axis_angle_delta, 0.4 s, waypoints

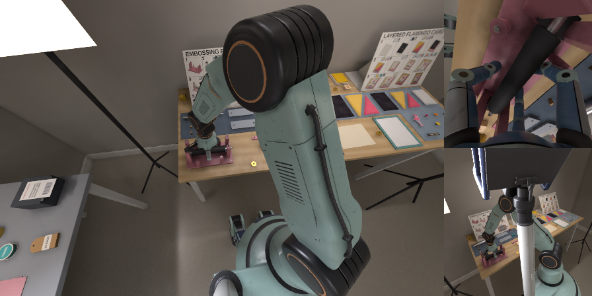R 386 218 34, 1 -1 -100, 100 1 1, 54, tips 0 -39 146, 28 16 146, -28 19 147. Base. Camera 37 201 694, 47 -7 -88, -14 -99 0

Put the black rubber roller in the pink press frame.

position: 0.0 0.0 0.4; rotation: 0.74 -0.31 -0.59 0.1; gripper: 6.3; thumb: 0.0 0.1 0.0; index: 0.7 0.4 0.0; middle: -0.6 0.0 0.0
base: 0.0 0.0 0.0
